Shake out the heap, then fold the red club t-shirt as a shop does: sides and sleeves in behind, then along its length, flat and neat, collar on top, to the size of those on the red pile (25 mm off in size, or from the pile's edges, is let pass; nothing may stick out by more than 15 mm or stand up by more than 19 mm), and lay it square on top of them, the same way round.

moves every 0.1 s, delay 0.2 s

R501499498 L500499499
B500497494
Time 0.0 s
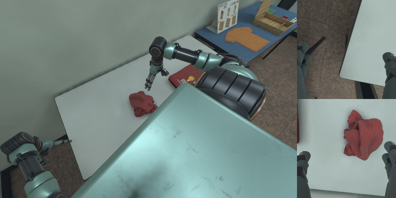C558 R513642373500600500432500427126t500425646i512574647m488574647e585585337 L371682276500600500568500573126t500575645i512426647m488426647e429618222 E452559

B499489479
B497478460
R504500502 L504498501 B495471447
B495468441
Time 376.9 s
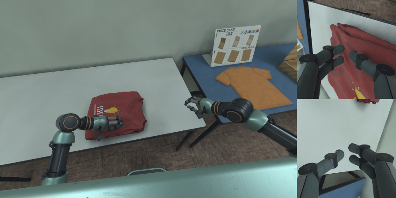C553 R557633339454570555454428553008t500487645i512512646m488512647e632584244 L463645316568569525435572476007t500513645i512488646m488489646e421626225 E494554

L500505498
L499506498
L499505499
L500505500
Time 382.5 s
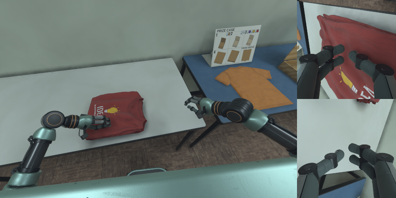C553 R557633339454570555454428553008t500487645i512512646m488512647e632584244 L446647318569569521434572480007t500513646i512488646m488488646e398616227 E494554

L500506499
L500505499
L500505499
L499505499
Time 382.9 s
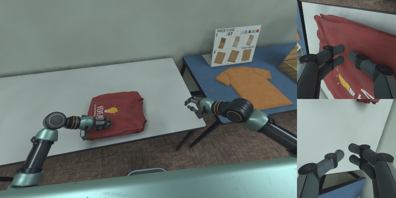C553 R557633339454570555454428553008t500487645i512512646m488512647e632584244 L446650318569569521434572480007t500513646i512488646m488488646e400617226 E494554

L499505499
L500505499
L500506499
L500505499
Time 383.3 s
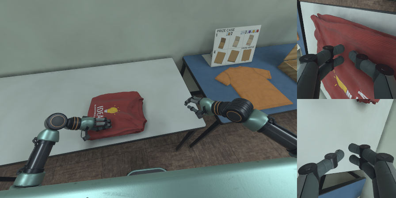C553 R557633339454570555454428553008t500487645i512512646m488512647e632584244 L446652318569569521434572480007t500513646i512488646m488488646e401618226 E494554

L500505499
L500505499
L500506499t500501500
L500506499
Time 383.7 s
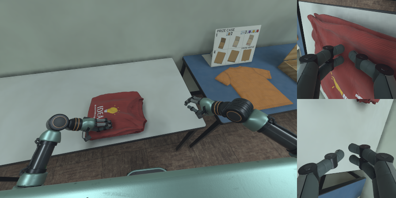C553 R557633339454570555454428553008t500487645i512512646m488512647e632584244 L446655318569569521434572480007t500513646i512488646m488488646e403619226 E494554

L500505499
L500501499
L499497499t500502500
L499494499
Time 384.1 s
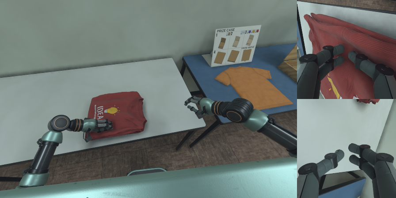C553 R557633339454570555454428553008t500487645i512512646m488512647e632584244 L446657318569569521434572480006t500512645i512488646m488488646e404620226 E494554

L500493499t500503500
L500493499t500502501
L500493500
L500493500
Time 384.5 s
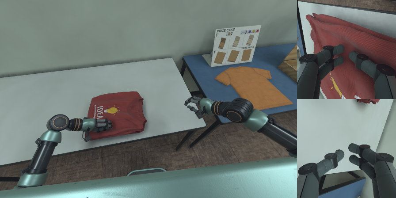C553 R557633339454570555454428553008t500487645i512512646m488512647e632584244 L446655318569570521434572480008t500514645i512488646m488488646e403619226 E494554

L500493499t500499500
L500493499
L500493499
L500493499
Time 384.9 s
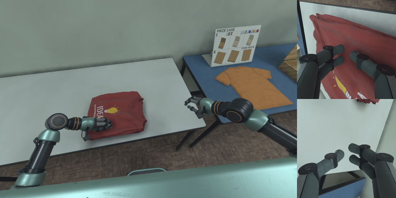C553 R557633339454570555454428553008t500487645i512512646m488512647e632584244 L446653318569570521434572479009t500514646i512488646m488488646e402618226 E494554

L500493499
L500493499
L499493499
L499493499
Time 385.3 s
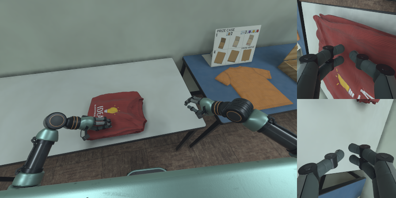C553 R557633339454570555454428553008t500487645i512512646m488512647e632584244 L446650318569570521434572479008t500514646i512488646m488488646e400618226 E494554

L500493500
L500493500
L500494499
L500494499
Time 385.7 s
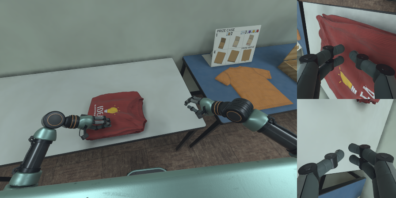C553 R557633339454570555454428553008t500487645i512512646m488512647e632584244 L446647318569570521434572480008t500514646i512488646m488488646e399617227 E494554

L500495499
hold
hold
hold
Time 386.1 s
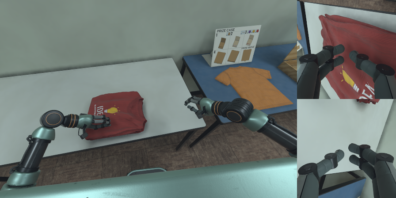C553 R557633339454570555454428553008t500487645i512512646m488512647e632584244 L446646318569570521434572479008t500514646i512488646m488488646e398616227 E494554

L502499512
L505499525
L507499532
L507500531
L507499531
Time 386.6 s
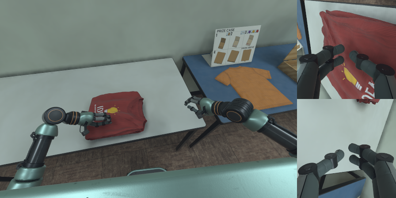C553 R557633339454570555454428553008t500487645i512512646m488512647e632585244 L447645323569569522434572480008t500514646i512488646m488488646e402619233 E494554

L506499528
L504499517
L501499505
hold
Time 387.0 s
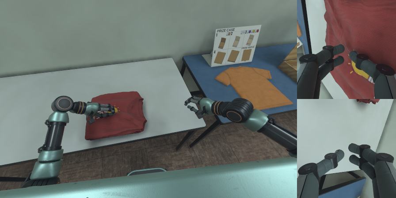C553 R557633339454570555454428553008t500487645i512512646m488512647e632584244 L450645334569569521434572480008t500514646i512488646m488488646e413623246 E494554

hold
hold
hold
L500502499
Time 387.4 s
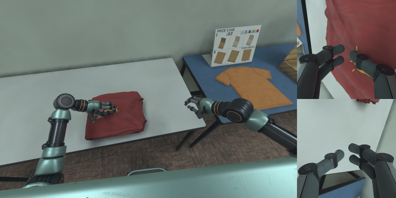C553 R557633339454570555454428553008t500487645i512512646m488512647e632584244 L450645337569569521434572480008t500514646i512488646m488488646e414623248 E494554

L500504499
L500505499
L499506499
L499506499
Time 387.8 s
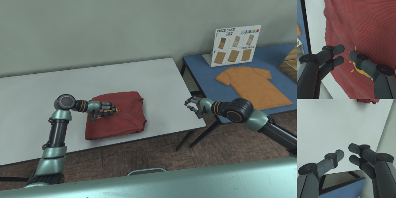C553 R557633339454570555454428553008t500487645i512512646m488512647e632584244 L450647337569570522434572479008t500514646i512488646m488488646e414623247 E494554

L500506499
L500505499
L500505499
L500505499
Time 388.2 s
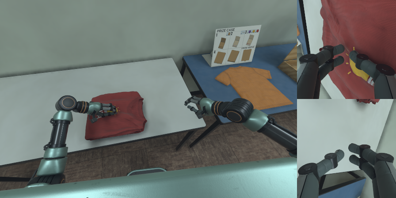C553 R557633339454570555454428553008t500487645i512512646m488512647e632584244 L450649337569570521434572479008t500514646i512488646m488488646e415624247 E494554

L500505499
L499505499
L499506499
L500505499
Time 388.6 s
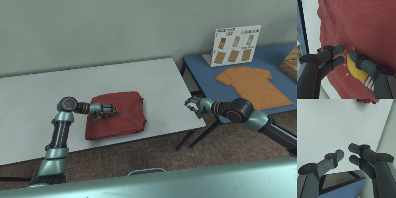C553 R557633339454570555454428553008t500487645i512512646m488512647e632584244 L450652337569569521434572479008t500513646i512488646m488488646e415624247 E494554

L500505499
L500505499
L499506499
L499506499
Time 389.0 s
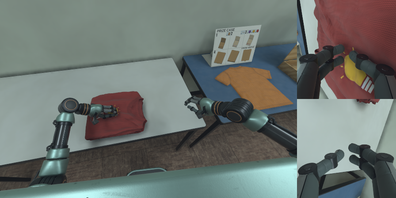C553 R557633339454570555454428553008t500487645i512512646m488512647e632584244 L450654337569569521434572480008t500513645i512488646m488488646e416624246 E494554

L500506499
L500506499
hold
L500499499t500503501
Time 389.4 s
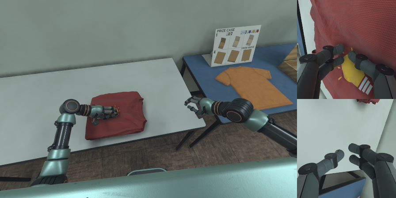C553 R557633339454570555454428553008t500487645i512512646m488512647e632584244 L450657337569570521434572480006t500511645i512488646m488488646e417625246 E494554

L500495500
L500494500t500505502
L500494499
L500493499
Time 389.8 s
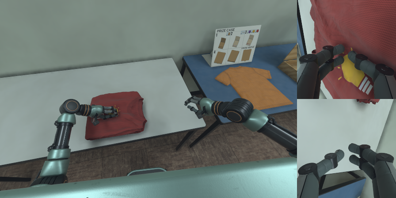C553 R557633339454570555454428553008t500487645i512512646m488512647e632584244 L450656338568570521433572479006t500512645i512488646m488488646e417625246 E494554

L499493499t500503501
L499493499
L500493499
L500493499t500499500
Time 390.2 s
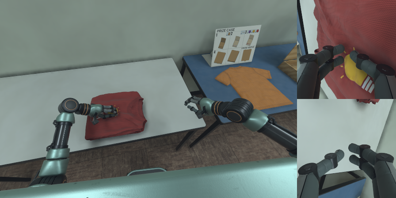C553 R557633339454570555454428553008t500487645i512512646m488512647e632584244 L450654337569570521434572479009t500515646i512488646m488488646e416624246 E494554

L500493499t500498499
L499493499
L500493499
L500493499t500499500
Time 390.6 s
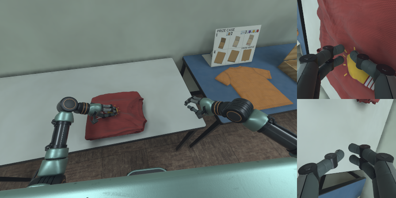C553 R557633339454570555454428553008t500487645i512512646m488512647e632584244 L450652337569570521434572479009t500515646i512488646m488488646e415624246 E494554

L500493499
L499493500
L500493499
L500493499
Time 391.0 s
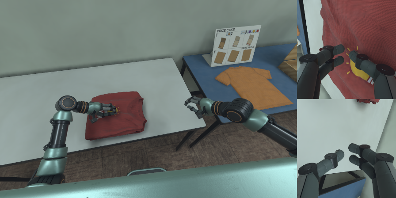C553 R557633339454570555454428553008t500487645i512512646m488512647e632584244 L450649337569570521434572479008t500513646i512488646m488488646e415624247 E494554

L500493499
L499494499
L499496499
hold
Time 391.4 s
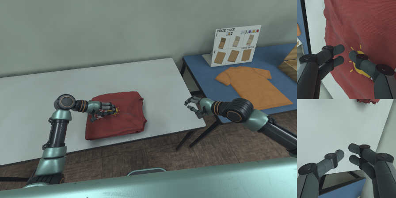C553 R557633339454570555454428553008t500487645i512512646m488512647e632584244 L450647337569570521434572479007t500513646i512488646m488488646e414623247 E494554

hold
hold
L513499498500501500500
L526498497500502500500
L534498497500503500500
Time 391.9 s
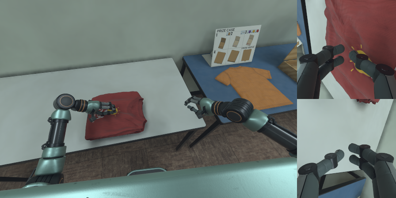C553 R557633339454570555454428553008t500487645i512512646m488512647e632584244 L450646337569570521433572479007t500513646i512488646m488488646e414623247 E494554

L534499497500503500500
L534499497500504500500
L530499497500503500500
L518498498500502500500
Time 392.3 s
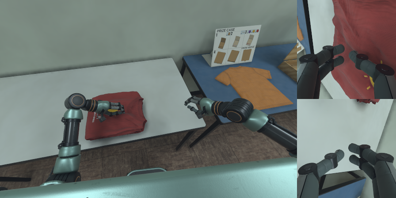C553 R557633339454570555454428553008t500487645i512512646m488512647e632584244 L464645336569570519433572482007t500513646i512488646m488488646e426627249 E494554

L507499498
hold
hold
hold
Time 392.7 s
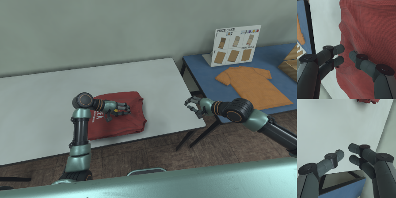C553 R557633339454570555454428553008t500487645i512512646m488512647e632584244 L471645336570570517432572484007t500513646i512488646m488488646e436628250 E494554

hold
L499501499
L499504499
L499506499
L499506499
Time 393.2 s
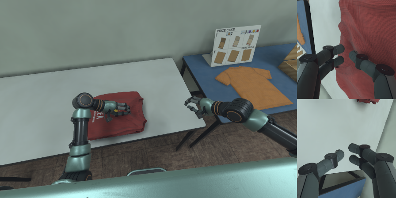C553 R557633339454570555454428553008t500487645i512512646m488512647e632584244 L471646336570570517432572484007t500513646i512488646m488488646e436628250 E494554

L500505499
L500505499
L500505499
L499505499
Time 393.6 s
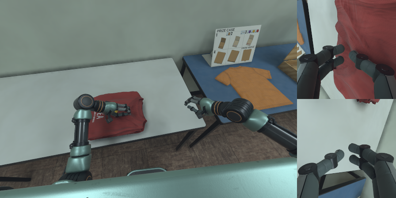C553 R557633339454570555454428553008t500487645i512512646m488512647e632584244 L471648336570570517432572484007t500513646i512488646m488488646e436628249 E494554

L499505499
L499505499
L499505499
L499505499
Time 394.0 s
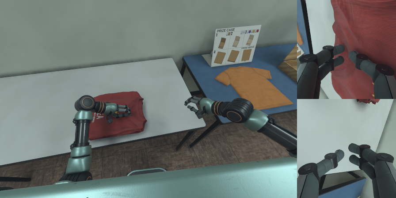C553 R557633339454570555454428553008t500487645i512512646m488512647e632584244 L471651336570570516432572484007t500513646i512488646m488488646e436628249 E494554

L499505499
L500505499
L500505499
L500505499
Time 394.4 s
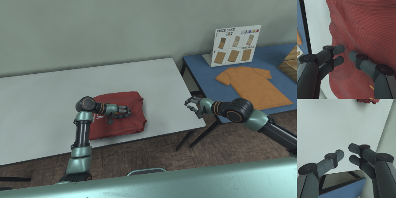C553 R557633339454570555454428553008t500487645i512512646m488512647e632584244 L471653336570570516432572484007t500513646i512488646m488488646e436628248 E494554

L499506499
L499506499
L499502499
L499497499t500501500
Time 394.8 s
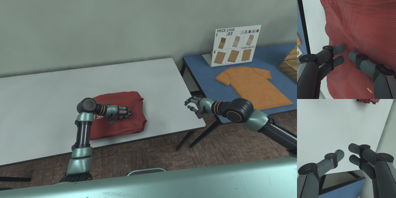C553 R557633339454570555454428553008t500487645i512512646m488512647e632584244 L471656336570570517432572484007t500513646i512488646m488488646e437628248 E494554

L500494499
L500493499
L500493499t500501500
L499493500
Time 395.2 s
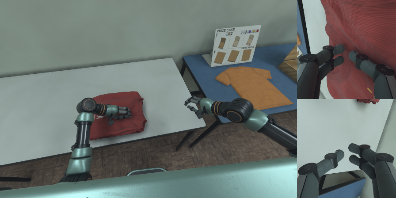C553 R557633339454570555454428553008t500487645i512512646m488512647e632584244 L471655336570570517432572484007t500513645i512488646m488488646e437628248 E494554

L499493500
L499493499
L500493499
L500494499
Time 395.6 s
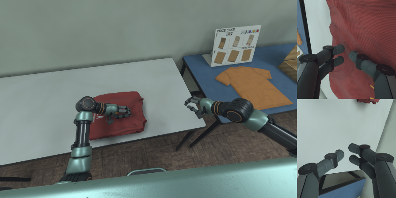C553 R557633339454570555454428553008t500487645i512512646m488512647e632584244 L471653336570570517432572484008t500514645i512488646m488488646e436628248 E494554

L500494499
L499493499
L499493499
L499493499
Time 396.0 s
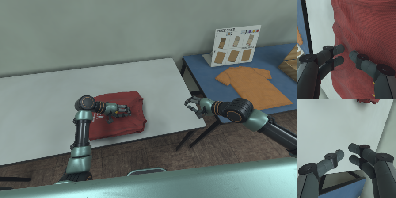C553 R557633339454570555454428553008t500487645i512512646m488512647e632584244 L471650336570570517432572484008t500514645i512488646m488488646e436628249 E494554

L499493499
L499493499
L500493499
L500493499
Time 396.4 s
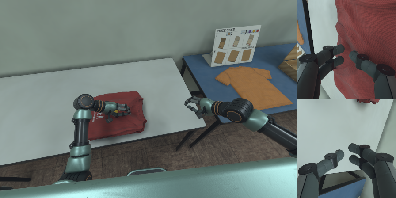C553 R557633339454570555454428553008t500487645i512512646m488512647e632584244 L471648336570570517432572484008t500514645i512488646m488488646e436628249 E494554

hold
L499498499
L499499499
hold
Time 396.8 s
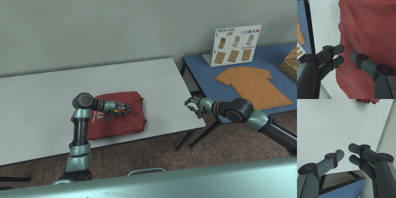C553 R557633339454570555454428553008t500487645i512512646m488512647e632584244 L471646336570570517432572484008t500514645i512488646m488488646e436628250 E494554

hold
L495499507500499500500
L488499520500498499500
L482499529500498499500
L481499532500498500500
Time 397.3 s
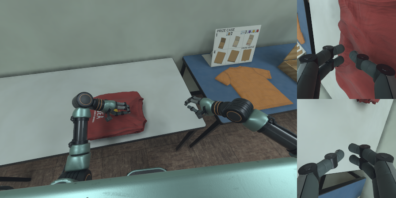C553 R557633339454570555454428553008t500487645i512512646m488512647e632584244 L470646338570570517432572483008t500514645i512488646m488488646e435627251 E494554

L481499532500497500500
L482499531501497500500
L481499530501497500500
L481499530
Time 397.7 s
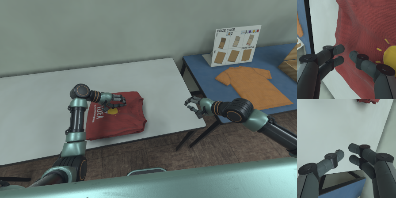C553 R557633339454570555454428553008t500487645i512512646m488512647e632584244 L462646351570569519434572481008t500514645i512488646m488488646e430624261 E494554

L485499523500498500500
L493499511
L499499501
hold
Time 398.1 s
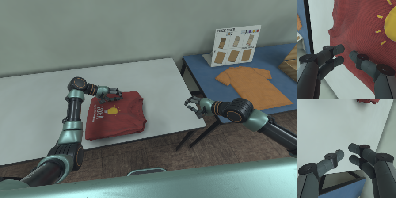C553 R557633338454570555454428553008t500487645i512512646m488512647e632584243 L456646362569569521434573479008t500514645i512488646m488488646e426618271 E494554

hold
hold
hold
L499502499
L500504499
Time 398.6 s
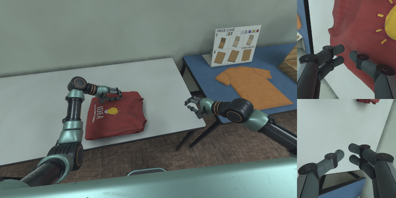C553 R557633339454570555454428553008t500487645i512512646m488512647e632584244 L456645363569569522434572479008t500514645i512488646m488488646e426618272 E494554

L500505499
L500505499
L499505499
L499506499
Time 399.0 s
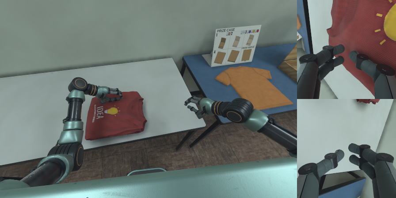C553 R557633339454570555454428553008t500487645i512512646m488512647e632584244 L456647362569569521434572479008t500514645i512488646m488488646e426618272 E494554

L499505499
L500505498
L500505499
L500505499
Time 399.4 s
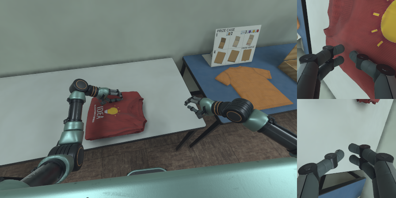C553 R557633339454570555454428553008t500487645i512512646m488512647e632584244 L456649363569569521434572479008t500514645i512488646m488488646e426618271 E494554

L499505499
L499505499
L499505499
L500505499
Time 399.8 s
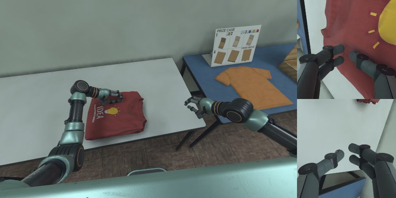C553 R557633339454570555454428553008t500487645i512512646m488512647e632584244 L456652362569569521434572479008t500514645i512488646m488488646e426619271 E494554

L500505499
L499505499t500499500
L499505499
L499506499
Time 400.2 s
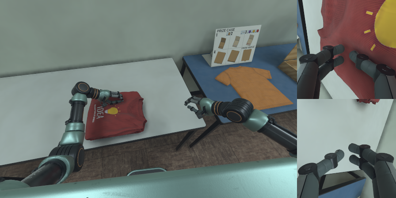C553 R557633339454570555454428553008t500487645i512512646m488512647e632584244 L456654362569569521434572479008t500513645i512488646m488488646e427619271 E494554

L500502499
L500498499t500502501
L500494499
L500493499t500503501
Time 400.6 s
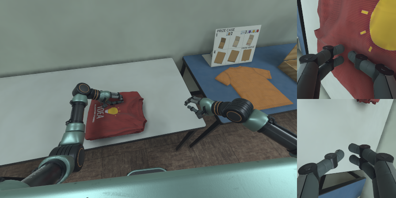C553 R557633339454570555454428553008t500487645i512512646m488512647e632584244 L456656362569569521434572479005t500511645i512488646m488488646e427619271 E494554

L500493500
L500493499t500502501
L499493499
L499493499t500499500
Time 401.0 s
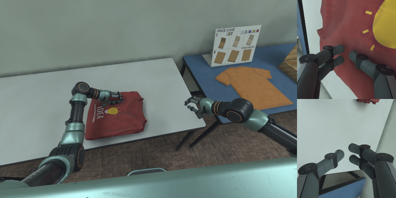C553 R557633339454570555454428553008t500487645i512512646m488512647e632584244 L456654362569569521434572479008t500513646i512488646m488488646e427619271 E494554

L499493499t500499499
L500493499
L500493499
L500493499
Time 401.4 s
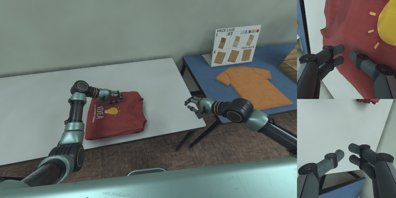C553 R557633339454570555454428553008t500487645i512512646m488512647e632584244 L456652362569569521434572479008t500514646i512488646m488488646e426619271 E494554

L499493499
L499493499
L499493499
L500493499
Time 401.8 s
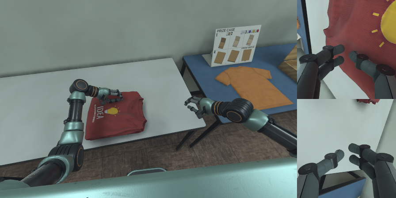C553 R557633339454570555454428553008t500487645i512512646m488512647e632584244 L456649362569569522434572479008t500513645i512488646m488488646e426618271 E494554

L500493499
L500493499
L500495499
hold
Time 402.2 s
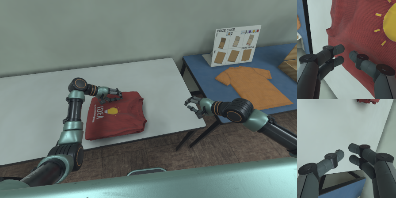C553 R557633339454570555454428553008t500487645i512512646m488512647e632584244 L456647362569569521434572479008t500513645i512488646m488488646e426618272 E494554

hold
L491499512500497500500
L483499525500494501500
L478499531500493501500
